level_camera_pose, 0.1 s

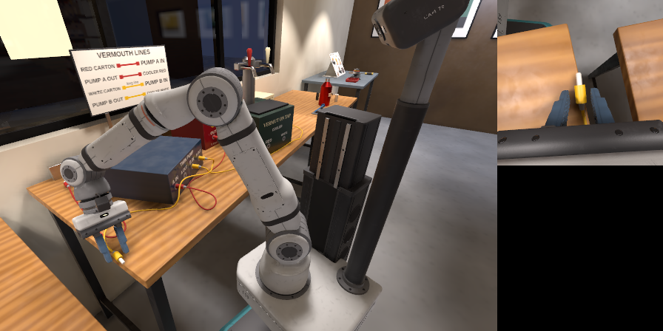R -336 490 418, 25 92 -31, -65 -8 -75, 30. Base. Camera 507, 0 49 87, 100 0 0
R416623354525592469435492425030 B500500500

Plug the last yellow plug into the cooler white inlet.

R416623354525592469435492425000
